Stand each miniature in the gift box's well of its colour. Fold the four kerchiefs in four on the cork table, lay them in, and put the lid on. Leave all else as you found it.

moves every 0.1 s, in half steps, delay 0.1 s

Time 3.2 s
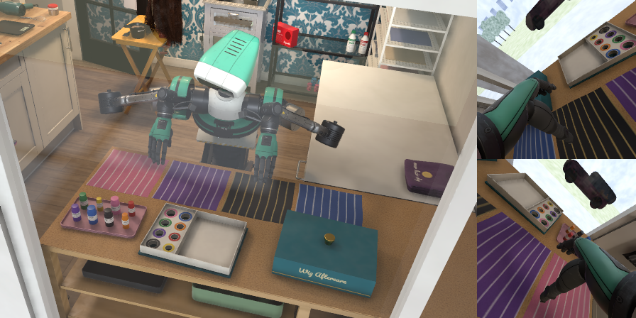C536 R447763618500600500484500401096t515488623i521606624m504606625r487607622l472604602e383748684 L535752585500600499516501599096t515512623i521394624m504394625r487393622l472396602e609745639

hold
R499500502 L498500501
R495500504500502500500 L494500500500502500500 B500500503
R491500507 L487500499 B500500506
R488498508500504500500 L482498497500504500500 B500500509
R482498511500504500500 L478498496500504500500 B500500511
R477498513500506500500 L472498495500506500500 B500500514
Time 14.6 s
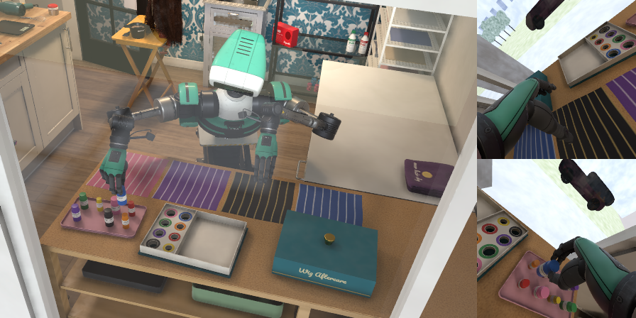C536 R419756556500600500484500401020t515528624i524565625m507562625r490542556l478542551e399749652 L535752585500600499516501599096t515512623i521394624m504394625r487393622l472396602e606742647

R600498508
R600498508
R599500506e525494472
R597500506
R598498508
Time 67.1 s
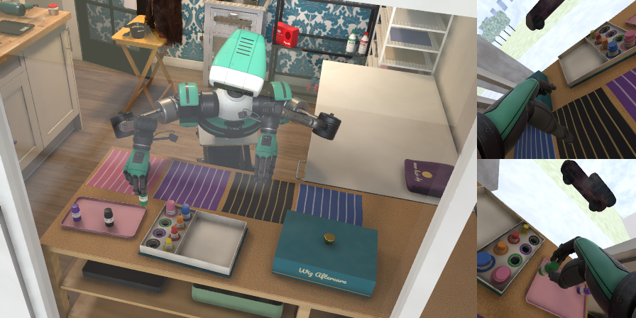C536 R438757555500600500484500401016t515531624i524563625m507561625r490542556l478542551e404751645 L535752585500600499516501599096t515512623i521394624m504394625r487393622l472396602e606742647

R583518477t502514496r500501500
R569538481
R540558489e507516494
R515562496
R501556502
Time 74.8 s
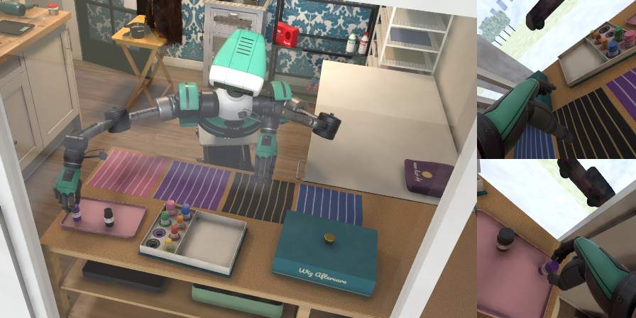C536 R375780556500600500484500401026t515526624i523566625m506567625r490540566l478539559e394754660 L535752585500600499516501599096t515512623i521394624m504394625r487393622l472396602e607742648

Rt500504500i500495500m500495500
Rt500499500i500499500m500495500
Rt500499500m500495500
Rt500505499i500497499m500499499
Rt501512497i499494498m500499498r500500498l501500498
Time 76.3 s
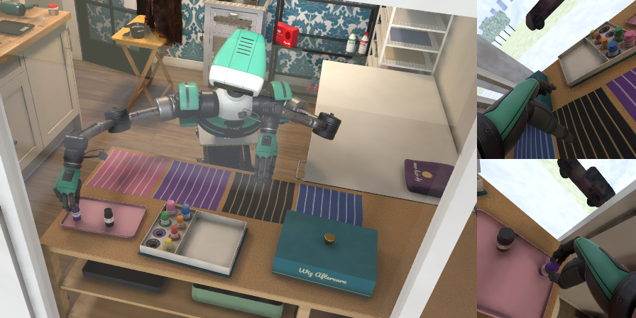C536 R375779556500600500484500401017t515530624i524562626m506561625r491540559l479540553e394754660 L535752585500600499516501599096t515512623i521394624m504394625r487393622l472396602e607742648

R502420499i499492497m500495498r499501498l500501499
R510412497t502512496r499501499l500501499
R524416496t502513496
R547436489t502514496r500502499
R570466483i498492497e511488487
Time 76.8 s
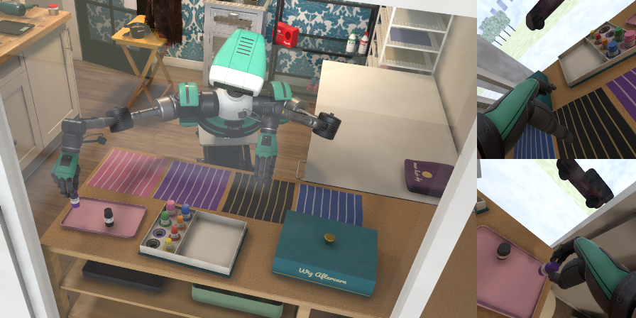C536 R377761556500600500484500401016t515530624i524561625m506561625r490542557l478542551e398750653 L535752585500600499516501599096t515512623i521394624m504394625r487393622l472396602e606742648

R587490478
R592498479i498491497
R594500478
R594500478
R593500476499500498500
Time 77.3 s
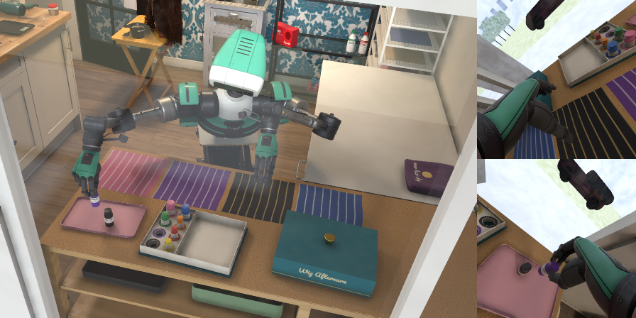C536 R397757551499600500484500401016t515530624i524562625m506561625r490543556l478542551e401749649 L535752585500600499516501599096t515512623i521394624m504394625r487393622l472396602e606742647

R591498477
R592500479
R594500478
R594500478e531494471
R591498477
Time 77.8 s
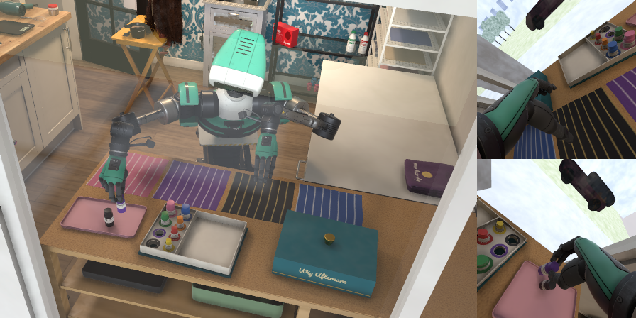C536 R420757545500600500484500401016t515530624i524562625m506561625r490543556l478542551e407750642 L535752585500600499516501599096t515512623i521394624m504394625r487393622l472396602e606742647

R592496479
R592498479
R585510478
R576530481
R554550487
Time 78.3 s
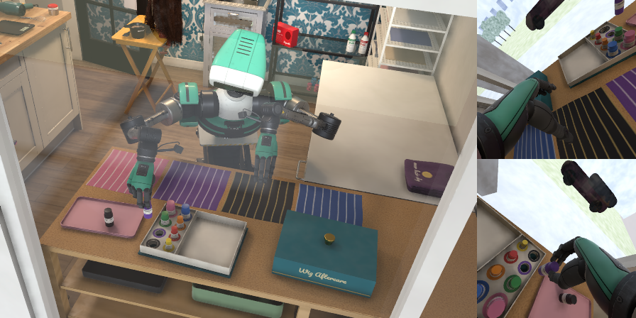C536 R443757539500600500484500401016t515530624i524562625m506561625r490543556l478542551e418748634 L535752585500600499516501599096t515512623i521394624m504394625r487393622l472396602e606742648

R528562494
R506560498e484522511
R498548501
R499528502
R501512502
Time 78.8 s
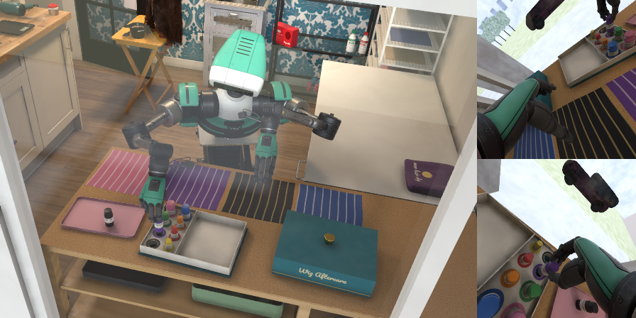C536 R450771537500600500484500401016t515530624i524562625m506561625r490543556l478542551e418753633 L535752585500600499516501599096t515512623i521394624m504394625r487393622l472396602e606742647

hold
hold
R502500501
hold
R502506501
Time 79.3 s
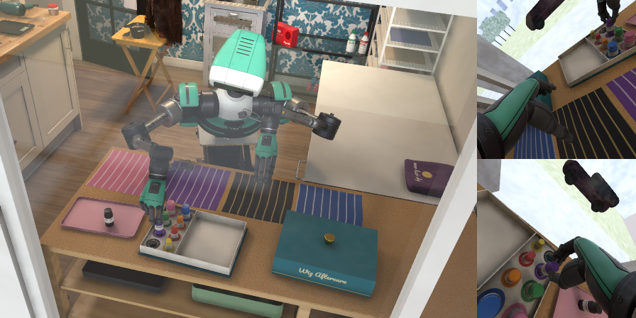C536 R450773538500600500484500401016t515530624i524562625m506561625r490543556l478542551e417754634 L535752585500600499516501599096t515512623i521394624m504394625r487393622l472396602e607742647

R500510500
R500516500
R500516500
R501516502
R499514502
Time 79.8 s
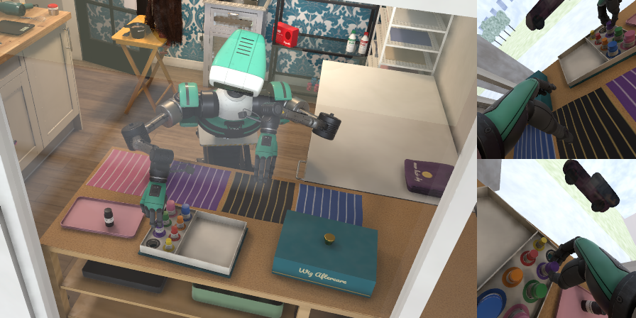C536 R451776538500600500484500401016t515530624i524562625m506561625r490543556l478542551e417756634 L535752585500600499516501599096t515512623i521394624m504394625r487393622l472396602e606742647

R499512502
R500508500
R502504499
hold
hold
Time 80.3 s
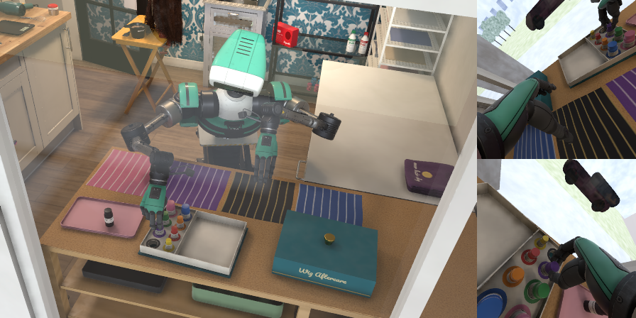C536 R451779538500600500484500401016t515530624i524562625m506561625r490543556l478542551e417757634 L535752585500600499516501599096t515512623i521394624m504394625r487393622l472396602e606742647

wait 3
R500502500
hold
hold
Rt501510498i499493498m500496499
Rt500503499i500498499m500499499
Rt500499500i500501500m500501500
Rt500499500i500501500m500501500
Rt500498500i500502500m500502500
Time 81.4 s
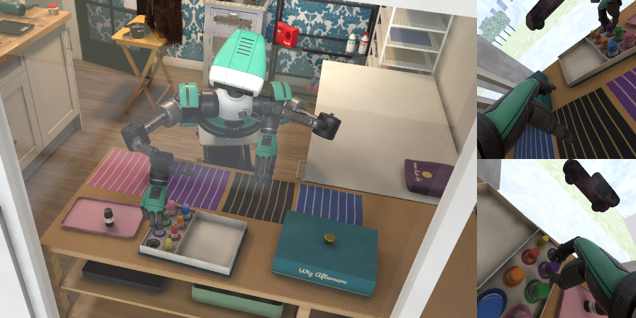C536 R451779538500600500484500401019t514528624i524563625m506562625r490543556l478542551e417757634 L535752585500600499516501599096t515512623i521394624m504394625r487393622l472396602e606742647

Rt500498500i500502500m500503500
Rt500495500i500507500m500508500r500499501l500499501
Rr500500503l500498504
Rt501497500r500499504l500499503
Rr500497504l501499505
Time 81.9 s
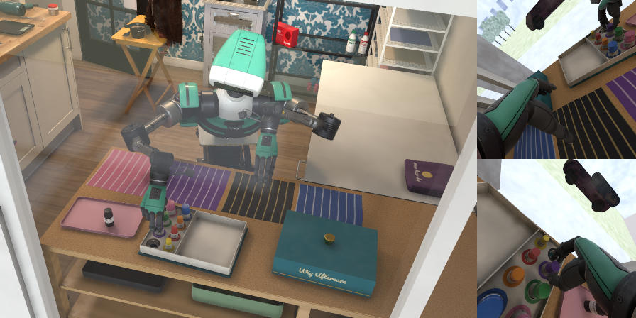C536 R451779538500600500484500401031t514524624i524570625m506570625r490542558l478540553e417757634 L535752585500600499516501599096t515512623i521394624m504394625r487393622l472396602e606742647

Rr500497504l501499504
Rr500498504l501499504
Rr500500502l500500502
Rr500500502l500500502
Rl500500501
Rr500500502
R501488502t500495500i500505500m500505500r500501501
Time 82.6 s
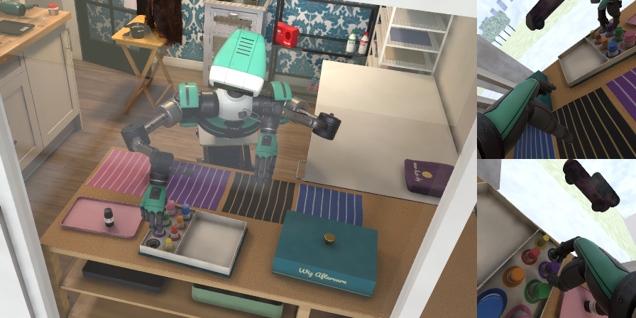C536 R451779538500600500484500401032t515523624i524570625m506570625r490539565l479539559e417757634 L535752585500600499516501599096t515512623i521394624m504394625r487393622l472396602e606742647

R501470502r500501501
R493452504
R477442506
R454450513
R435472520
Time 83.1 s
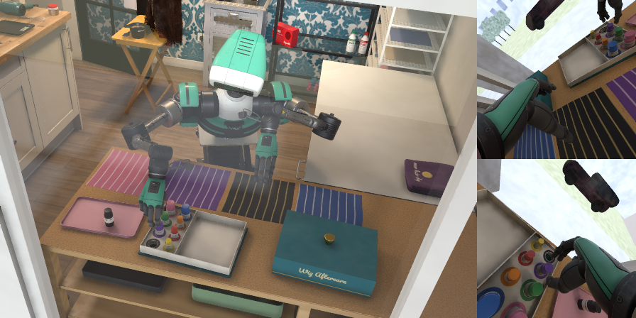C536 R449771538500600500484500401042t515518624i524575625m506575625r490540566l479539560e417754634 L535752585500600499516501599096t515512623i521394624m504394625r487393622l472396602e606742647

R422492526
R416498525
R416500525
R416498525e460498542
R416500527e462494542
